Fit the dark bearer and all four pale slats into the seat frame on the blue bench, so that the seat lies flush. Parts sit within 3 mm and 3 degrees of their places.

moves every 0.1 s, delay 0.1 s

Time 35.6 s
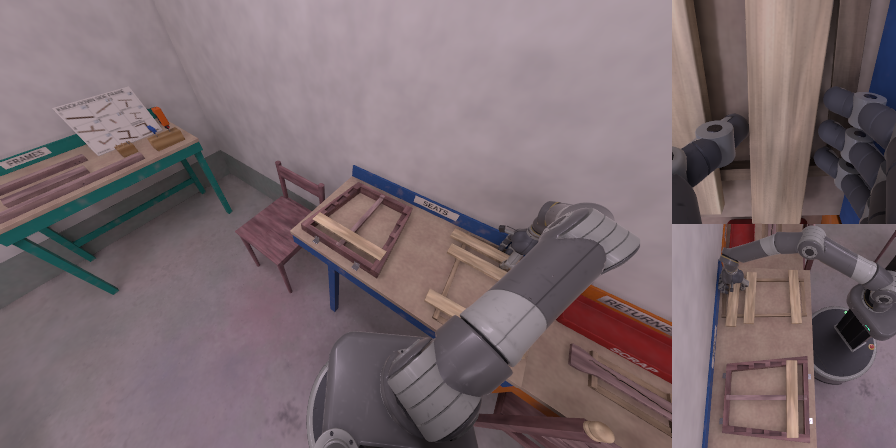C550 R675702369502600503564497577061t500457675i530541678m500541678r470541678e611584309

Rt500506500i500497500m500497500r500497500
Rt500513498i500494499m500494499r500494499
Rt500521494i500490497m500490498r500490498
Rt500522493i500489497m500489497r500488497
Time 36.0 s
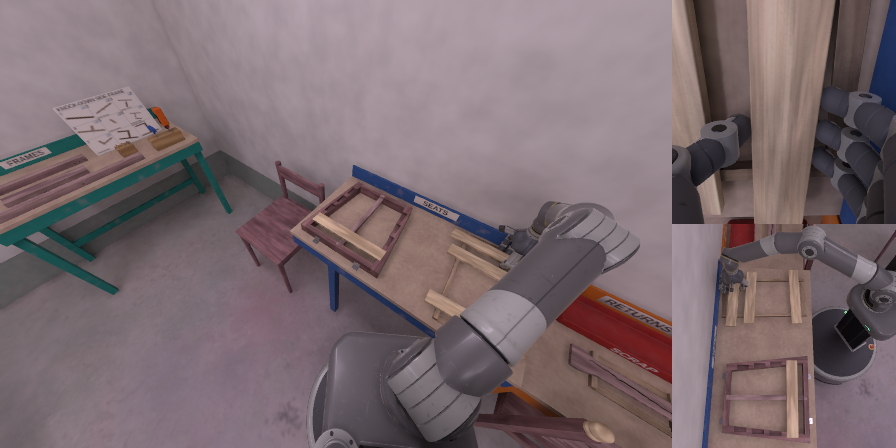C550 R675702369502600503564497577053t500461676i530537678m500537678r470537678e611584309

Rt500524493i500485497m500485497r500485497
hold
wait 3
R499499500
hold
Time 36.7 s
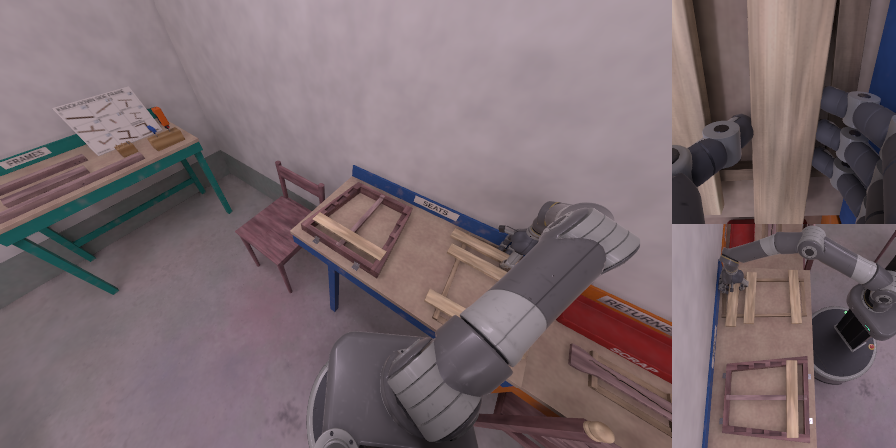C550 R675703369502600503564496577050t500463675i530536678m500536678r470536678e611584309

hold
R500499500
hold
R500497500
R500490500
R499481500
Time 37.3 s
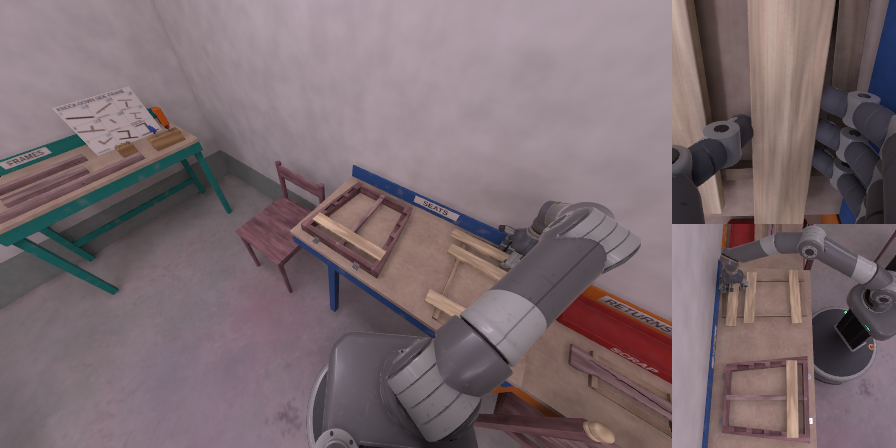C550 R675702369502600503564497577050t500463675i530536678m500536678r470536678e611584309

R496470501501500500500
R490463502
R474469506501500500500
R458480510
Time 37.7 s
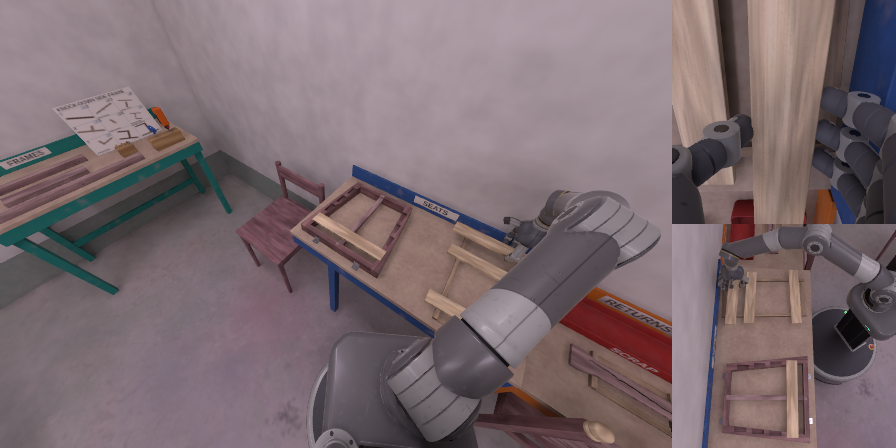C550 R672688370503600504564495576050t500463675i530536678m500536678r470536678e608575307

R450491513501499500500
R449497513e480477501
R449500513
R449499513501500500500
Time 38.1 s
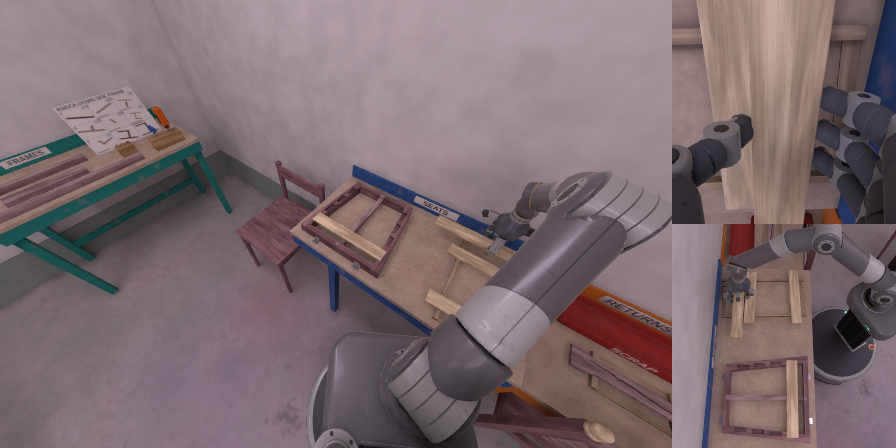C550 R653685375504600505564494577050t500463675i530536678m500536678r470536678e598562308

R448499513
R448499513501500501500
R449500513502499501500
R450499513
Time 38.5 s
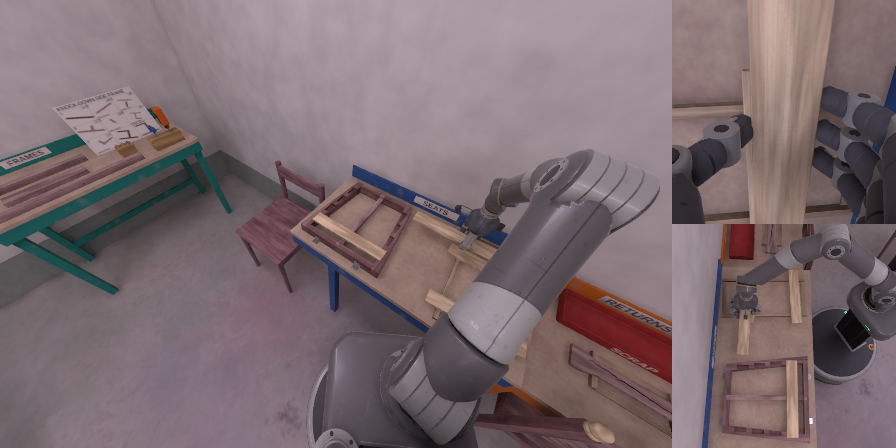C550 R630685381504600506564492577050t500463675i530536678m500536678r470536678e588555311

R449499513501500500500
R448499514501500500500
R448499513
R449499513502499500500
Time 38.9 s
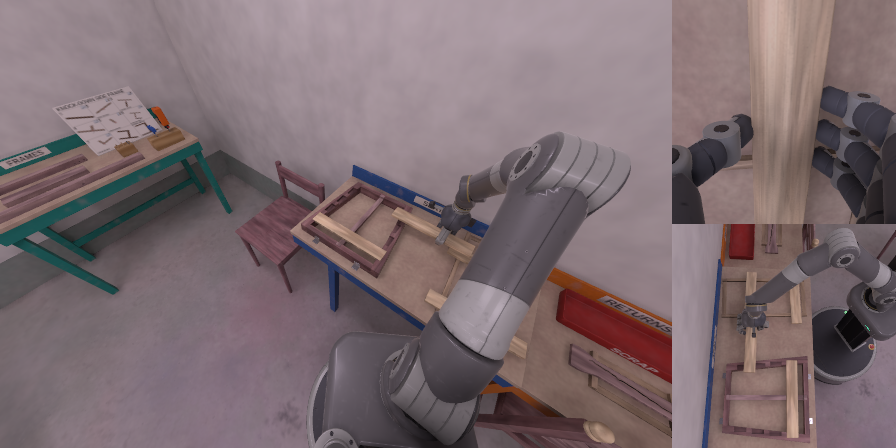C550 R607685388505600508563490577050t500463675i530536678m500536678r470536678e577550314

R449500513e478494507
R449499513e478496507
R449499513501500501500e476497508
R449500513502500500500e475498508
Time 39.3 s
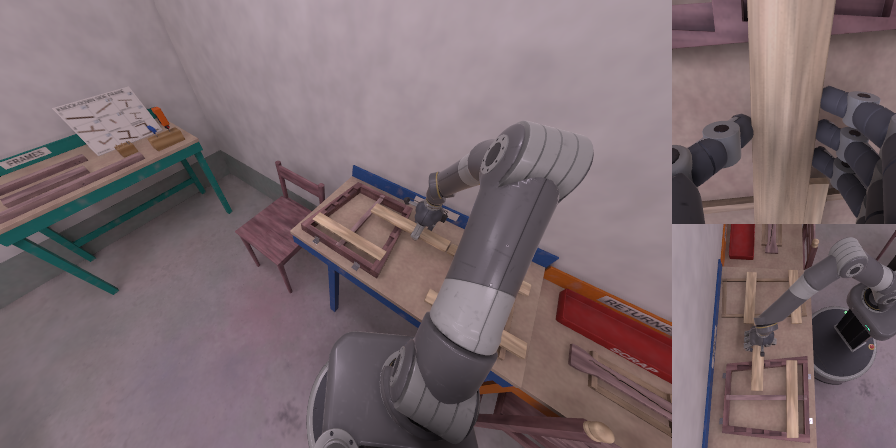C550 R582685395505599510562489577050t500463675i530536678m500536678r470536678e566547318

R449499513e474499508
R449499513501499500500e474500508
R449499513502499500500e474501508
R449500512e474502508
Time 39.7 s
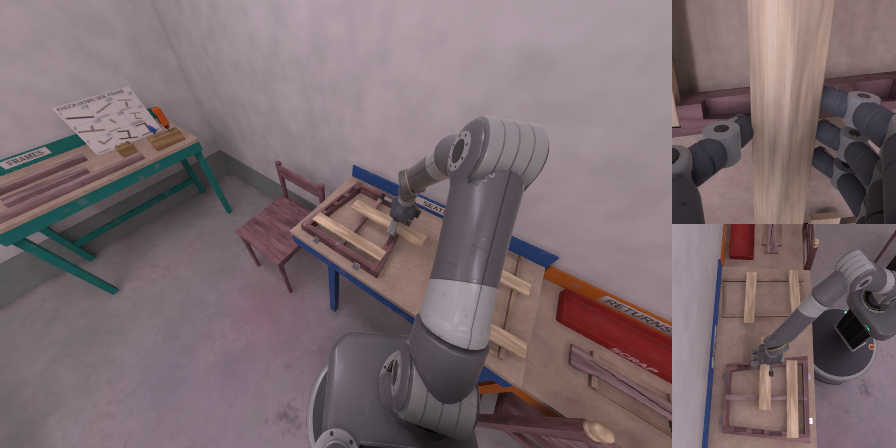C550 R559685401506599512562487577050t500463675i530536678m500536678r470536678e554547322

R450500512e474504508
R453501512502500500500e475505508
R460505511e479507508
R469509508e483509509
